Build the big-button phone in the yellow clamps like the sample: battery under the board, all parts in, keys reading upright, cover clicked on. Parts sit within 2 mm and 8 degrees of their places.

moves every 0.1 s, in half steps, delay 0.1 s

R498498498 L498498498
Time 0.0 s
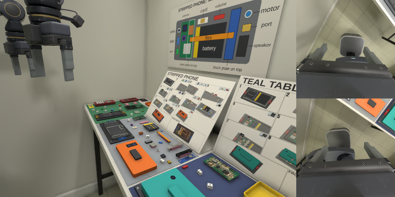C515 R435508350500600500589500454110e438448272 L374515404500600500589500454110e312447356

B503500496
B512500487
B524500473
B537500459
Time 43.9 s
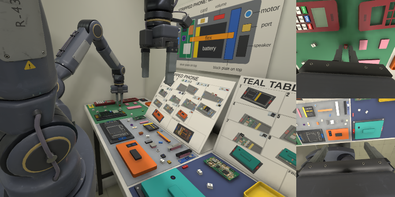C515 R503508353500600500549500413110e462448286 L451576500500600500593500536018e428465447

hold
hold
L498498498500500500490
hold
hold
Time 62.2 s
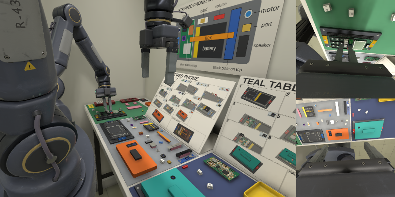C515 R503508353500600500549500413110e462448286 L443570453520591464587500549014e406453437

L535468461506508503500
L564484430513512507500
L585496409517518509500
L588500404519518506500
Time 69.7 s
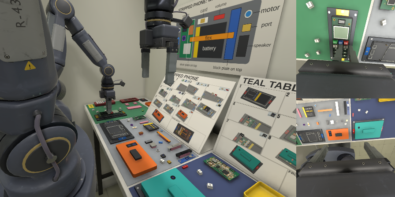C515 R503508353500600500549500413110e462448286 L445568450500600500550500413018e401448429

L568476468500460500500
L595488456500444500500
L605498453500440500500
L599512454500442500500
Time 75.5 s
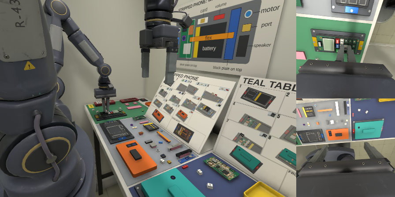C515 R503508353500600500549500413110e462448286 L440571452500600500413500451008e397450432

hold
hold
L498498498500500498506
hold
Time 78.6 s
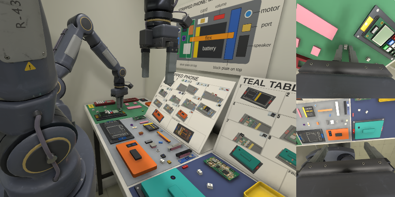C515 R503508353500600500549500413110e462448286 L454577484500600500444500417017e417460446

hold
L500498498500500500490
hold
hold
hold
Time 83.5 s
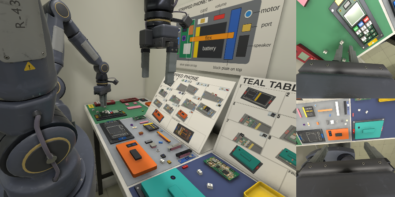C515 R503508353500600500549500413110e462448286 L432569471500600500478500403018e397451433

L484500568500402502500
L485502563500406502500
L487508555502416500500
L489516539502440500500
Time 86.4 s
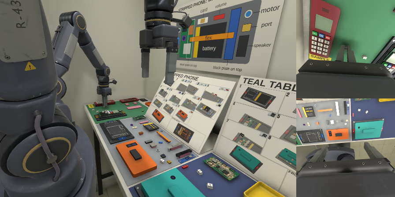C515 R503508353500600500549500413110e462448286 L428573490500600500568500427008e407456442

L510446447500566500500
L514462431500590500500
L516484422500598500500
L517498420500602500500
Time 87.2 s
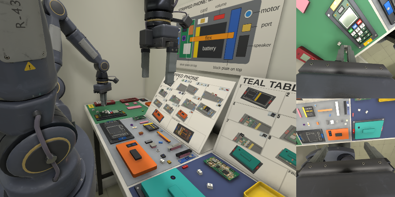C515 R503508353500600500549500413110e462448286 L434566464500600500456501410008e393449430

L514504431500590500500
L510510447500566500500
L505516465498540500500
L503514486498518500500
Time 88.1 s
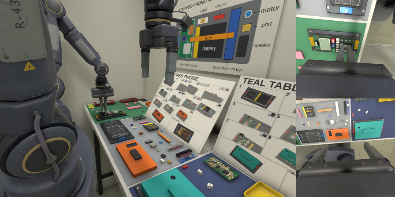C515 R503508353500600500549500413110e462448286 L437569450500600500412500452008e393449429

L498510498
L498512498
L498510500
L498506500
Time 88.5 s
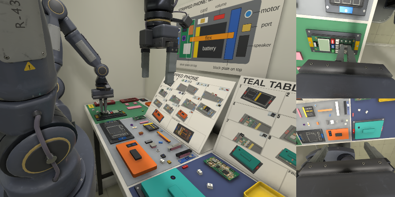C515 R503508353500600500549500413110e462448286 L437571450500600500413500452008e394449430

hold
hold
L500498498
L500498498500500500506
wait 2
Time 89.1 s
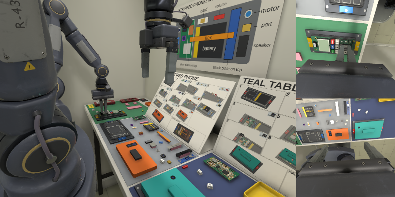C515 R503508353500600500549500413110e462448286 L437571450500600500413500452009e395449431

hold
hold
hold
L494488504502496500500
L487480513502494500505
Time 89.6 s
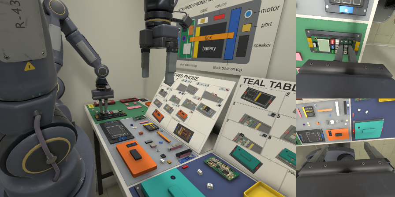C515 R503508353500600500549500413110e462448286 L437571451500600500413500451014e395449431

L467482535500484500500
L446494557500476500500
L439502567500470500500
L441508563500472500500
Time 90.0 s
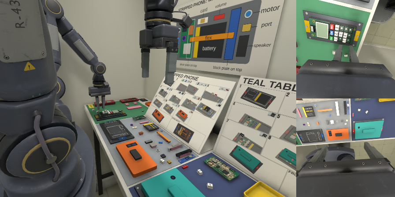C515 R503508353500600500549500413110e462448286 L429569459500600500419500441019e391449429

L458516546500480500500
L478522522500490500500
L493516507
hold
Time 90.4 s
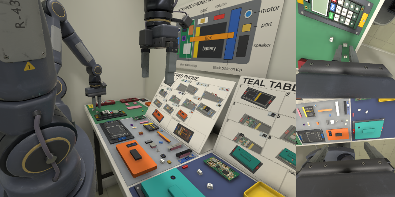C515 R503508353500600500549500413110e462448286 L422573467500600499428500431019e392450432

L500498498502500500500
hold
hold
hold
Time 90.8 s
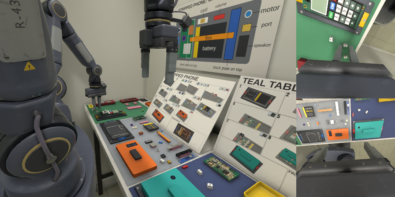C515 R503508353500600500549500413110e462448286 L422573467500600500428500431019e393450432

L500508498
L500518498500498500500
L500522498
L500518498
L500510498
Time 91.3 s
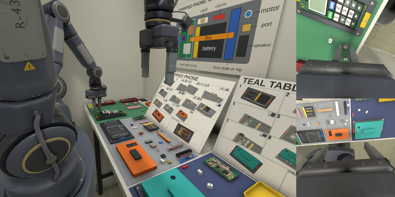C515 R503508353500600500549500413110e462448286 L422576467500600500428500430019e395451435

hold
hold
L498498500500500500490
hold
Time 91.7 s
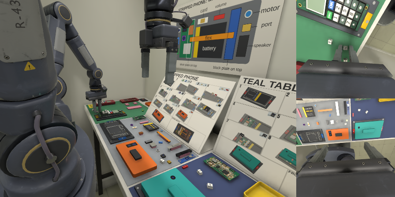C515 R503508353500600500549500413110e462448286 L423577467500600500428500430019e396452436

hold
hold
hold
hold
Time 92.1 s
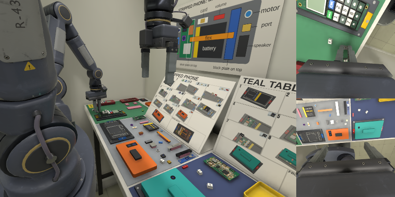C515 R503508353500600500549500413110e462448286 L422577467500600500428500430012e396452436

hold
L498500498500500500497
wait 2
L500482498
L502464496500494500500
L507450487502470500500
L514448475500442500500
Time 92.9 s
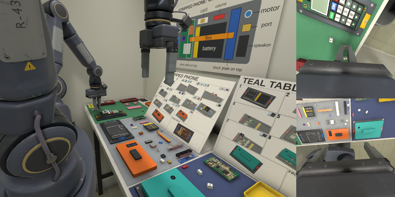C515 R503508353500600500549500413110e462448286 L423571466500600500434500425012e392450431

L519460466500420500500
L521478464500410500500
L521494464500406500500
L521500464500406498500
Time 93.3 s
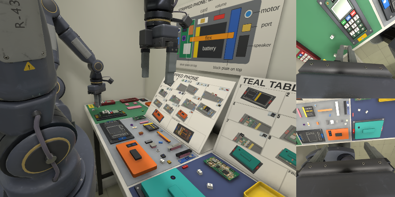C515 R503508353500600500549500413110e462448286 L427566459500600501489501401012e387448426

L521502464500412498500
L519506468498422500500
L514512477498442500500
L509516485500464500500
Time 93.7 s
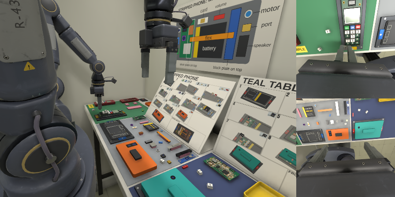C515 R503508353500600500549500413110e462448286 L432567453500600500542500409012e389448427

L501510492500482500500
hold
hold
hold
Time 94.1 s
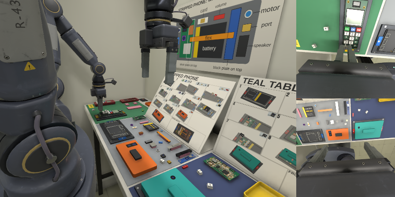C515 R503508353500600500549500413110e462448286 L432569452500600500549500413012e391448428

hold
L500504500
L500510500
L500514500
L498512498
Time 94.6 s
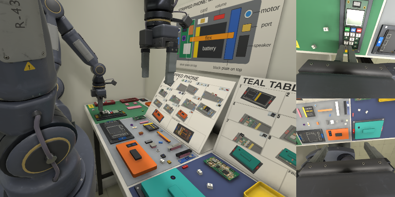C515 R503508353500600500549500413110e462448286 L432571452500600500549500413012e393449429

L498506498
hold
hold
L500498500500500498506
hold
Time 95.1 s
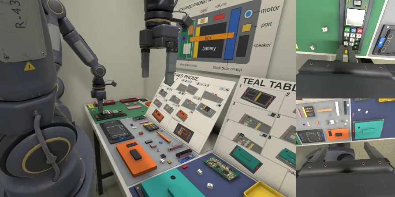C515 R503508353500600500549500413110e462448286 L432572452500600500549500413012e393449429

hold
hold
hold
hold
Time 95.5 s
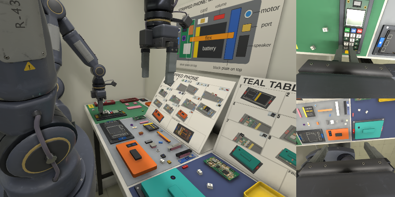C515 R503508353500600500549500413110e462448286 L432571452500600500549500413018e393449429

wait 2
L492490505500508500500
L485480513500522500503
L471482533500548500500
L456492550500574500500
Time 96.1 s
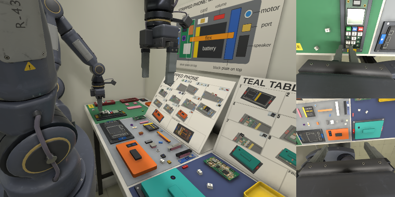C515 R503508353500600500549500413110e462448286 L430569454501600500539500408018e391449428

L447498561502588500500
L443500565502596500500
L445502563502594502500
L449506558500588502500
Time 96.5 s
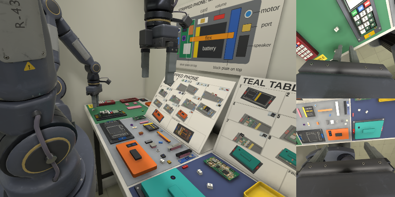C515 R503508353500600500549500413110e462448286 L420569467501600500478500402021e389449428

L463514543500564500500
L478522526502538500500
L491518509502518500500
hold
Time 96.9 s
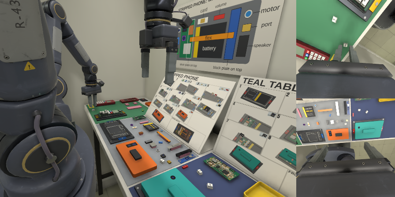C515 R503508353500600500549500413110e462448286 L413572475500600500442500418021e391451433

hold
hold
hold
L500508500
L500518498e519504514
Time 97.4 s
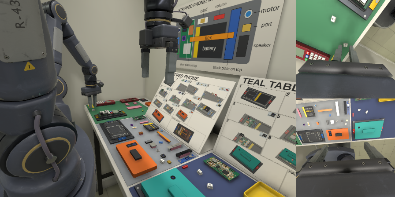C515 R503508353500600500549500413110e462448286 L413573475500600500441500419021e392451434

L500522498
L500518498
L500510498
hold
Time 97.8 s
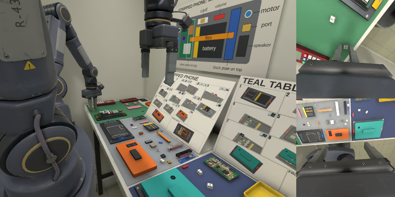C515 R503508353500600500549500413110e462448286 L413577475500600500441500419021e395452437

hold
L498498500500500500489
hold
hold
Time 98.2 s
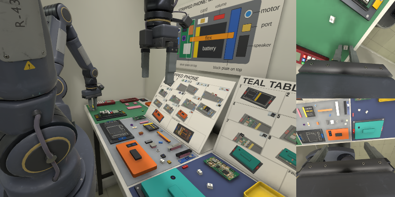C515 R503508353500600500549500413110e462448286 L413577475500600500441500419021e395452437

hold
L500498498500500500497
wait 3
L500478498
L503458492500494500500
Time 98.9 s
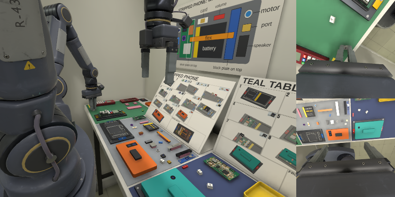C515 R503508353500600500549500413110e462448286 L413577475500600500441500419012e395452436

L522444470500466500500
L540444445500434500500
L552464429500414500500
L556486425500408500500
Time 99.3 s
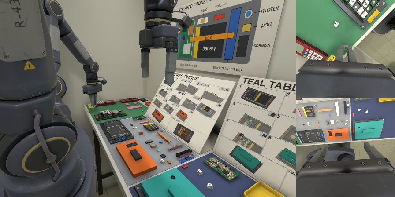C515 R503508353500600500549500413110e462448286 L418567470500600500461500408012e389449428

L558500425500406500500
L558502425500404500500
L547508438500422498500
L531516457498448498500
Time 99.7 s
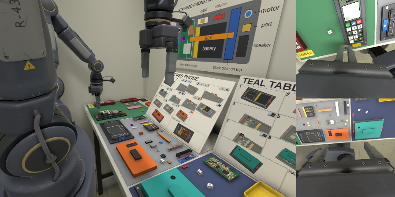C515 R503508353500600500549500413110e462448286 L430566454500600501525501403012e387448426

L516516477498472498500
L505508492
L500502498500496500500
hold
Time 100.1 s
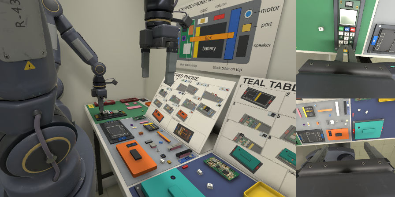C515 R503508353500600500549500413110e462448286 L434569449500600500548500412012e391448427

hold
hold
L498504498
L498510498
L498514498
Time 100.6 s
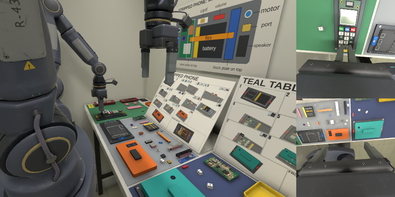C515 R503508353500600500549500413110e462448286 L434569449500600500549500413012e391448428

L498512500
L498506500
hold
hold
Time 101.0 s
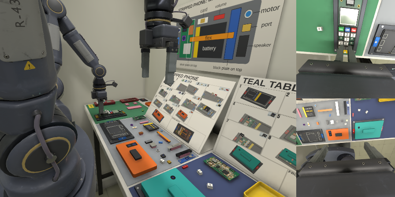C515 R503508353500600500549500413110e462448286 L434572449500600500549500413012e394449429

L500498498500500500506
hold
hold
L498500500
hold
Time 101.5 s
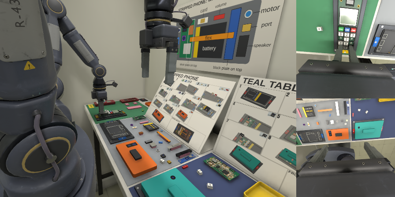C515 R503508353500600500549500413110e462448286 L434571449500600500549500413018e394449429

hold
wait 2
L499488506
L497478518500498500503
L498482548500492498500
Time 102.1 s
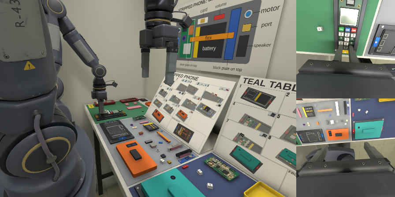C515 R503508353500600500549500413110e462448286 L434570450500600500549500413018e392448428

L498492578500486500500
L498504595500484500500
L498508593500486500500
L497516564502490500500
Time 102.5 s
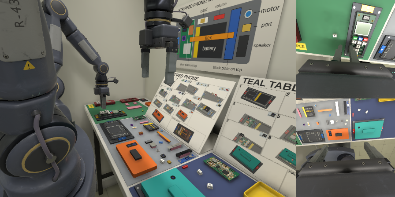C515 R503508353500600500549500413110e462448286 L434569463500600500556500417021e396449431

L499520532502494500500
L499516508
hold
hold
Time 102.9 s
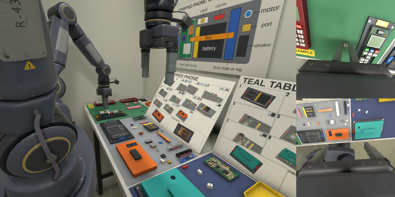C515 R503508353500600500549500413110e462448286 L434573472500600500560500420021e401452437

hold
hold
L500508498
L500516498
L500520498
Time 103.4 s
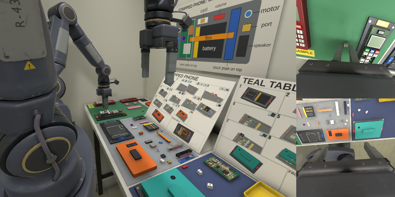C515 R503508353500600500549500413110e462448286 L434573472500600500560500420021e402452437

L500518498
L500512498
hold
hold
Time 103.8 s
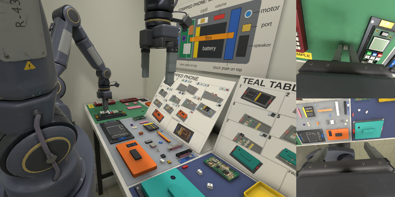C515 R503508353500600500549500413110e462448286 L434577472500600500560500420021e405454439

L498498498500500500489
hold
hold
hold
hold
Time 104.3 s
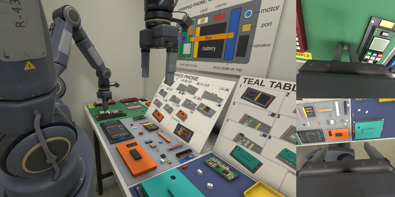C515 R503508353500600500549500413110e462448286 L434577472500600500560500420012e404454439

L498498500500500500497
hold
hold
L500498498
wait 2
L498478496
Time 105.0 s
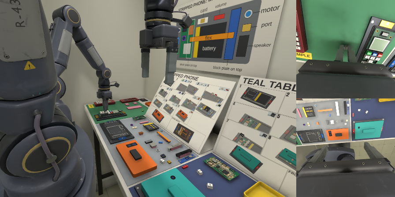C515 R503508353500600500549500413110e462448286 L434577472500600500560500420012e404454439

L499456490500502500500
L503444458500506500500
L506446421500512500500
L507466393500514500500
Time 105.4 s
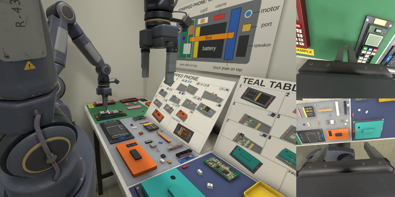C515 R503508353500600500549500413110e462448286 L434569467500600500558500418012e395449431

L509490385500516500500
L505510409500512500500
L504518446500508500500
L500516476
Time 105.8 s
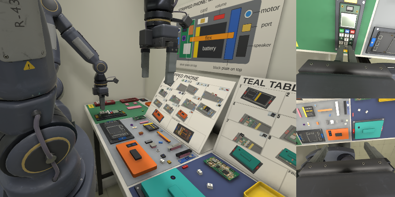C515 R503508353500600500549500413110e462448286 L436567448500600501550501413012e390448427

hold
hold
hold
hold
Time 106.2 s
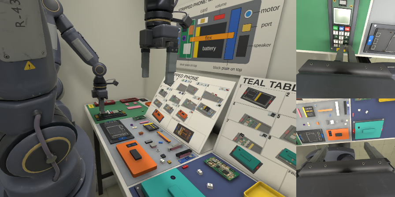C515 R503508353500600500549500413110e462448286 L436569445500600500549500413012e392448427

L500504498
L498510498
L498512498
L498510498
